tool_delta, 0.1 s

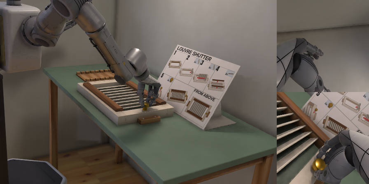R 73 505 1301, 0 100 0, 70 0 71, 24, tips 15 27 134, 28 69 136, 6 66 135, -12 47 60. L -399 278 2049, 81 -56 -19, -28 -8 -96, 104, tips 9 10 133, 25 -112 135, 6 -113 135, -11 -113 131. Base. Camera 577, 3 33 94, 100 -8 0

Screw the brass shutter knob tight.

R503500500500500499499t500501500i500501500m500501500r500500500 L500500500 B500500500
